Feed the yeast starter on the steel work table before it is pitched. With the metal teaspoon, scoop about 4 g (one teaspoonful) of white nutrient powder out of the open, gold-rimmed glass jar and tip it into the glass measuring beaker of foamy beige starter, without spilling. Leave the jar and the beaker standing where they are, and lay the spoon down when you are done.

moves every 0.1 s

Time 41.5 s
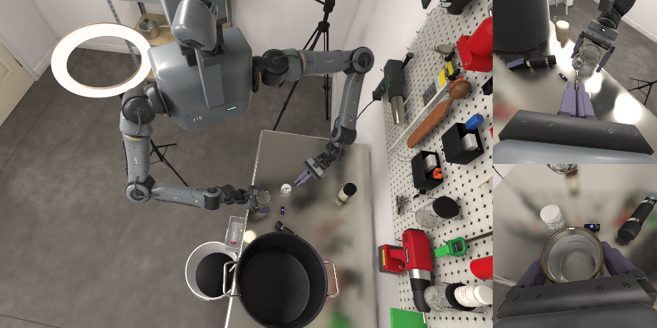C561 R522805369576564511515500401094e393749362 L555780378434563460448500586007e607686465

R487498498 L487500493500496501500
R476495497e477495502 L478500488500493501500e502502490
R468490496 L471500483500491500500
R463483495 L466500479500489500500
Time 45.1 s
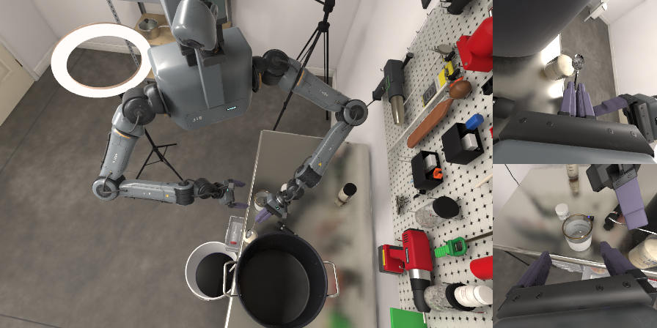C561 R497787368576564511515500401094e368737360 L509785339430561462428440536007e599705417

L500500500510498510500
L500499499510497510500e498501497
L501500500510497509500
L501500499510498509500
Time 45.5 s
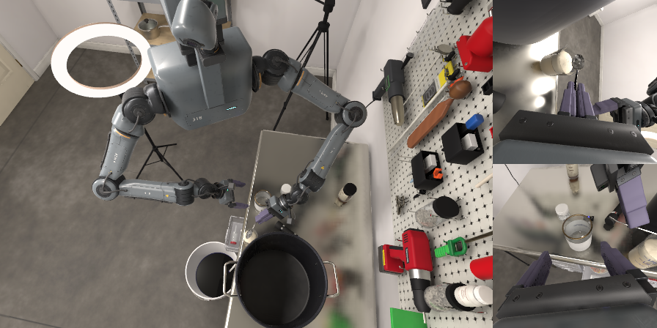C561 R497786368576564511515500401094e368737360 L510785338424556467436428525007e598706416

L500500500510498510500
L500499499509497510500
L500500499509497509500
L500500500510497509500
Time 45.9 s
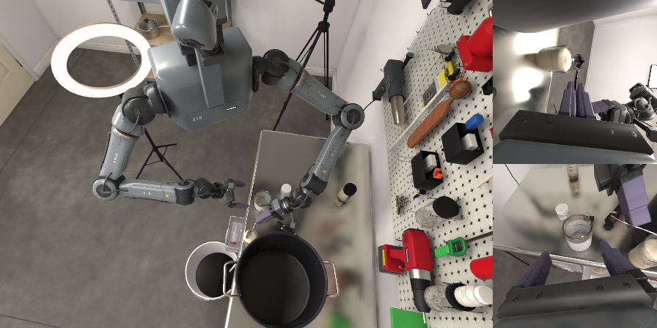C561 R497787368576564511515500401094e368737360 L510785338417548473448415509007e596708416

L500499500510497510500
L500500500510496509500
L500500499510496509500
L500499499509496509500
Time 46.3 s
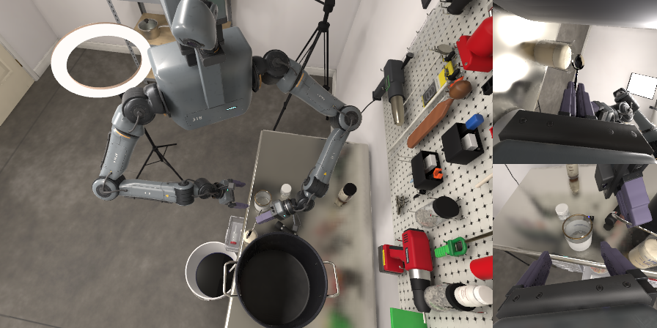C561 R497787368576564511515500401094e368737360 L510785338412540475461408492007e595712416

L500499500509496510500
L499500500510496510500
L500500500509496509500
L500499499507497507500
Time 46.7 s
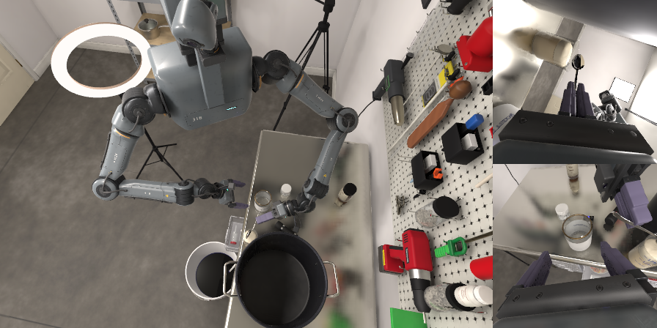C561 R497787368576564511515500401094e368737360 L509785338408531474474406478007e593716418

L501500499505498505500
hold
L500499500
L500498500498500498500
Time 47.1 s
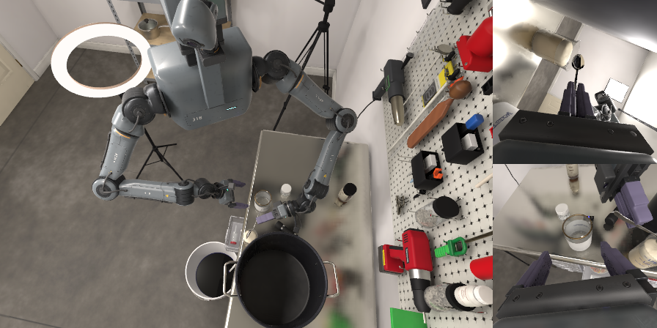C561 R497787368576564511515500401094e368737360 L510785338408529474477406475007e593717418

L500497501495502495500
L500495501492503492500
L500493500489504490500
L500492501488505488500
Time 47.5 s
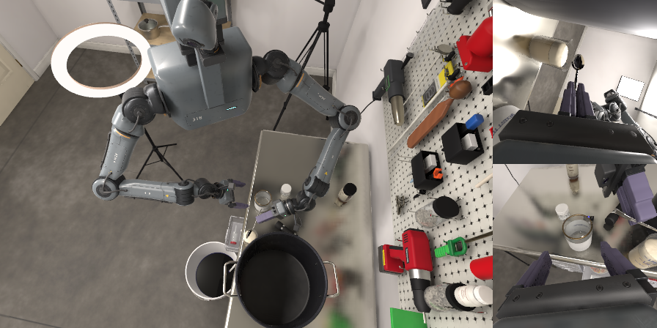C561 R497787368576564511515500401094e368737360 L509782338411537474464407489007e595713418

L500493501488505488500
L500493500488505488500
L500493501488505489500
L500492500489505489500e506484499
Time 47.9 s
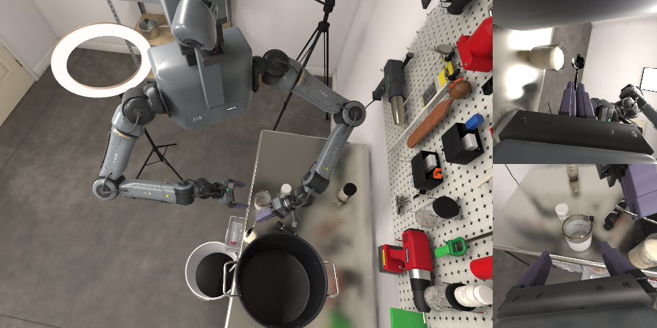C561 R497787368576564511515500401094e368737360 L509779338416547473450414506007e598707418

L500493500490504490500e505486498
L500495500492503492500
L500498501495502495500
L500498500
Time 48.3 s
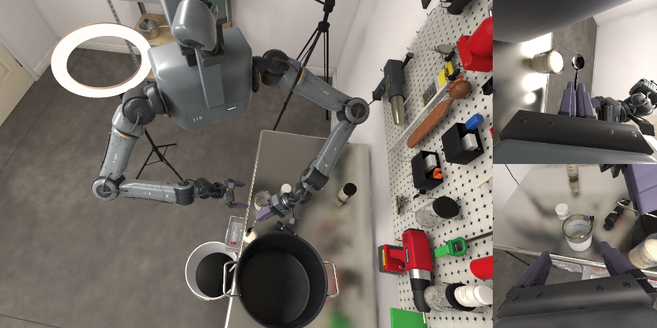C561 R497787368576564511515500401094e368737360 L510777338421553471440422519007e599703417

hold
hold
hold
L505500503498500498500
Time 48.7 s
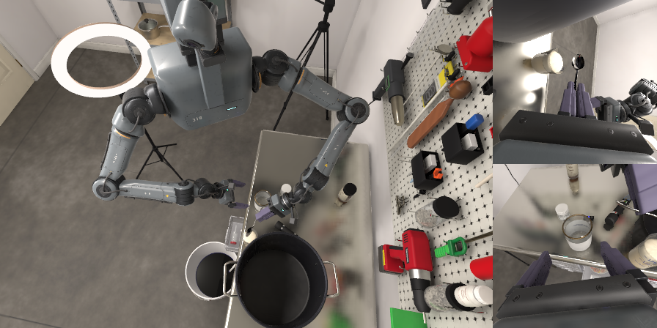C561 R497787368576564511515500401094e368737360 L510777338421554470440422519007e599703417

L512500506496499496500
L522500512494499492500
L530501516491499489500
L536502519490498488500
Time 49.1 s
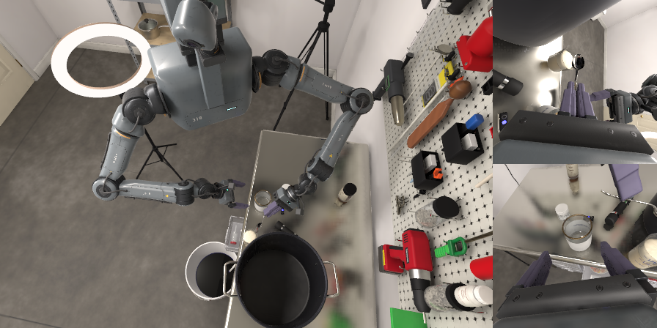C561 R497786368576564511515500401094e368737360 L520777344429560463430434526007e603699426

L538504521489498487500
L538507521489498486500
L538511520489498487500
L539515520489499487500
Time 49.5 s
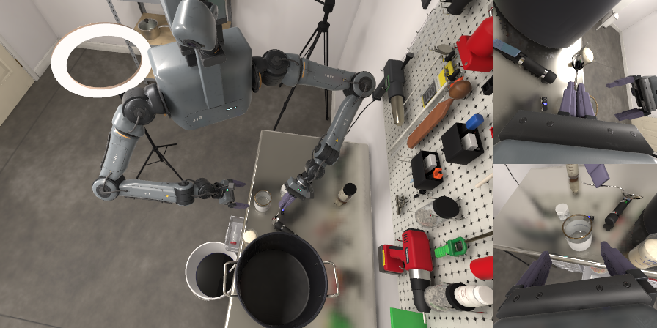C561 R497787368576564511515500401094e368737360 L537781353443566450418454533007e607695442

L539518520489499486500
L539522520488498486500
L538525521488498487500e499498523
L538528520489498487500
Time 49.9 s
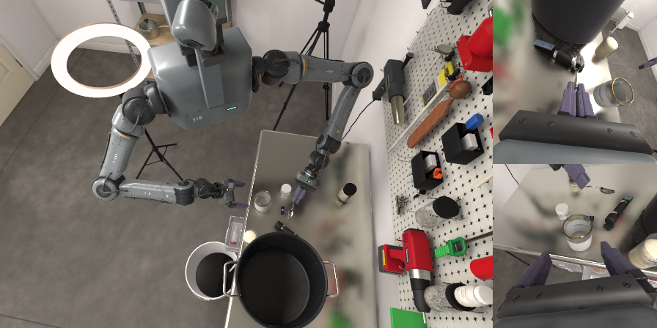C561 R497786368576564511515500401094e368737360 L555791362459566437410479537007e608693455

L537530519489498487500
L531531517491498489500
L525529514493498491500
L516526508495499494500
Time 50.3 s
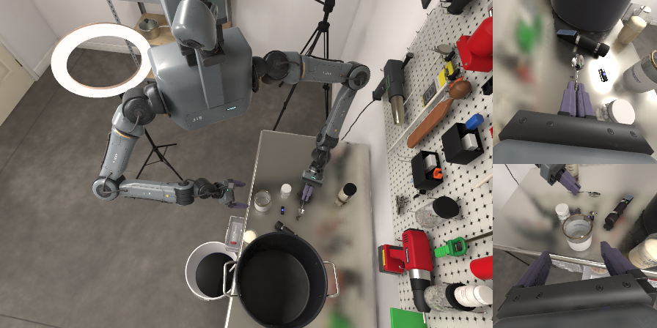C561 R497787368576564511515500401094e368737360 L566803368469564429407496537007e607697458

L508523504497499497500
L503518501
L500512500
L500507500
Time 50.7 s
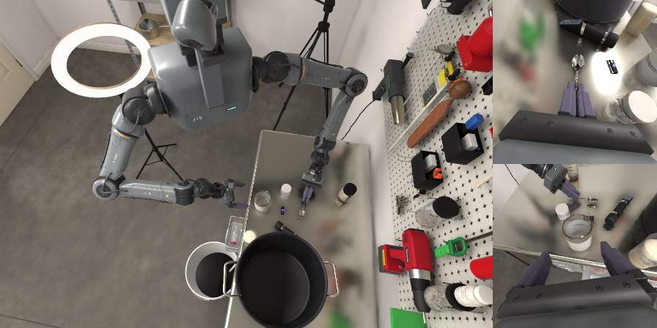C561 R497787368576564511515500401094e368737360 L568811369472562427407500536007e606702455

L500504500500500499529
hold
L500500500
hold
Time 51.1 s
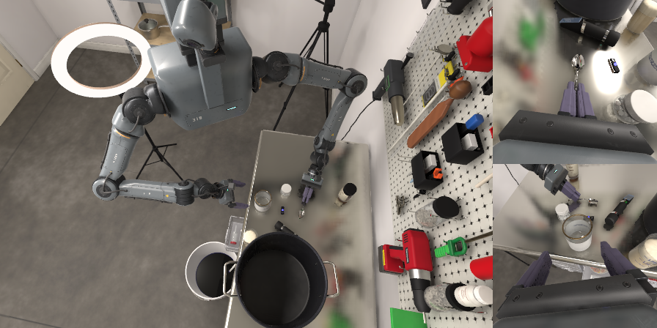C561 R497787368576564511515500401094e368737360 L568812369472563427407501536009e605703455

hold
hold
hold
hold
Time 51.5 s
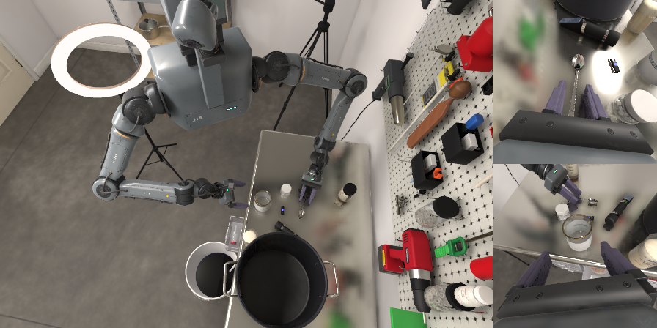C561 R497787368576564511515500401094e368737360 L569812370472563427407501536036e605703455

hold
L501496501
L502491504
L503483508
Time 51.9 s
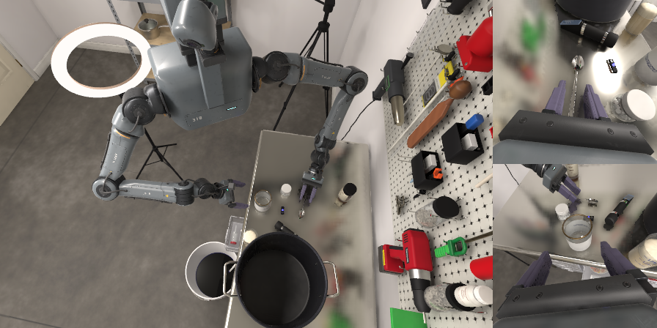C561 R497787368576564511515500401094e368737360 L569809371472563427407501536036e606701456

L504475512
L507468517
L508464519
L508463520
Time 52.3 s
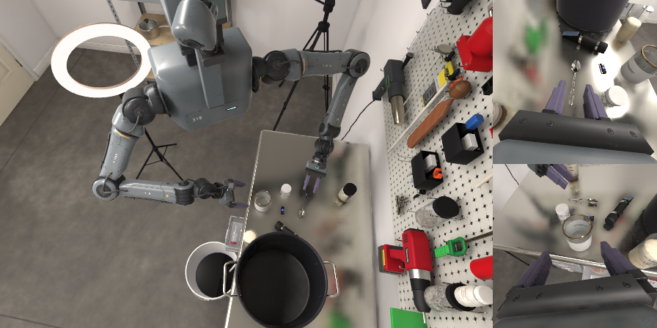C561 R497787368576564511515500401094e368737360 L572794378472563427407501536036e606690468

L507465519
L506473515
L504484510
L501493504
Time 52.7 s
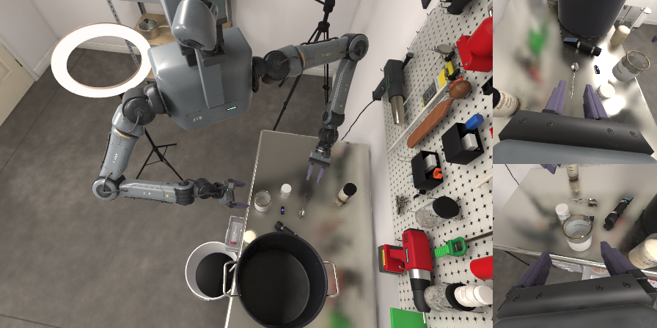C561 R497787368576564511515500401094e368737360 L574784384472563427407501536036e603680480

L500498501500500501500
hold
hold
L500500500
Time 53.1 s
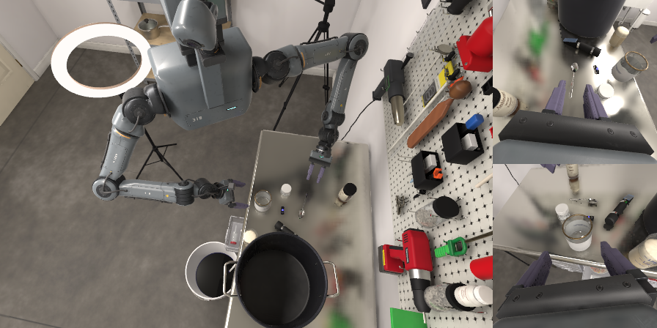C561 R497787368576564511515500401094e368737360 L574784384472563427407500536036e603680480

hold
hold
hold
hold
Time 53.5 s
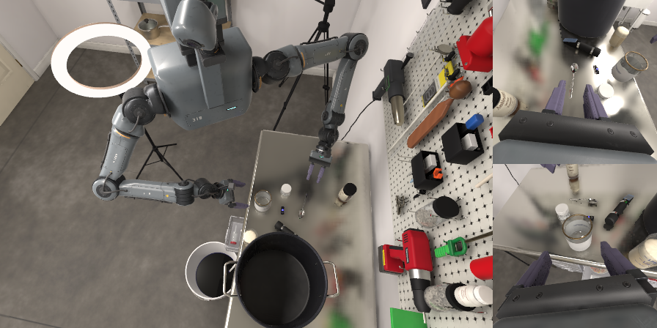C561 R497787368576564511515500401094e368737360 L574784384472563427407500536036e603680480

hold
hold
hold
hold
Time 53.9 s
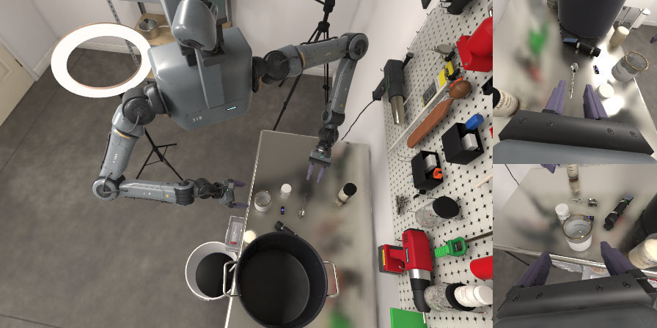C561 R497787368576564511515500401094e368737360 L574784384472563427407500536036e603680480

hold
hold
hold
hold
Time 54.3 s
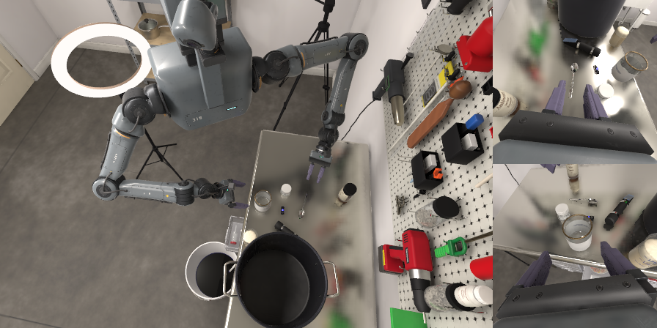C561 R497787368576564511515500401094e368737360 L574784384472563427407500536036e603680480

done
